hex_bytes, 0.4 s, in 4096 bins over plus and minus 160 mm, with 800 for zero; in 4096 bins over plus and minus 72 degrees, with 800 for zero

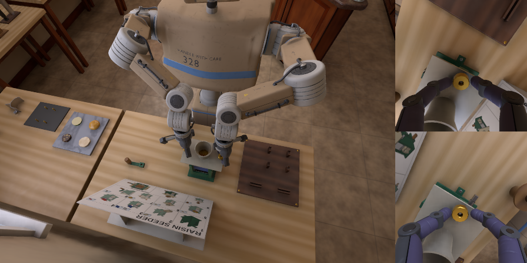R -81 773 340, -1 100 0, -28 0 96, 29, tips 0 -23 146, 0 22 146. L 62 773 302, -1 100 0, 28 0 -96, 28, tips 0 23 146, 0 -22 146. Base. Camera 913, -4 88 48, 100 4 0

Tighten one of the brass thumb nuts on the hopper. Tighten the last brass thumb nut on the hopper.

8027FC7FF7FE8027C9D818008418008007CD8018067FF7FE8027FD7D3D948007BD800800831801800800800
